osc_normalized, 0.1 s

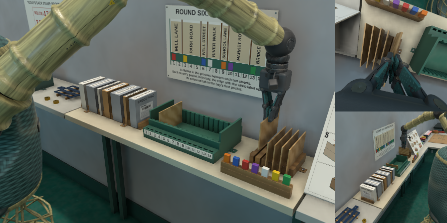R 903 -217 164, 0 1 -100, -51 86 1, 3. Base. Camera 294 -976 585, 30 87 -40, 94 -33 -3

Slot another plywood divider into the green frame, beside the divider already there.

[-0.073, 0.101, 0.066, 0.000, 0.000, 0.000, 1.00, 0.000, 0.000, 0.000]
